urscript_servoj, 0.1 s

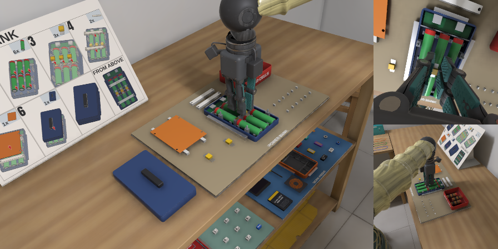R joints 115 7 72 92 -65 -76 57, 682 196 56, 0 0 -100, 36 -93 0, 15. Torso joints 439. Camera 103 533 556, 73 -24 -64, -39 -92 -9
servoj([2.0020, 0.1277, 1.2487, 1.6057, -1.1396, -1.3202, 0.9887])
rq_move(221)
set_torso([0.439])

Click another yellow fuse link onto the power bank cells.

servoj([2.0080, 0.1015, 1.2687, 1.6046, -1.1316, -1.3300, 1.0176])
rq_move(207)
set_torso([0.438])
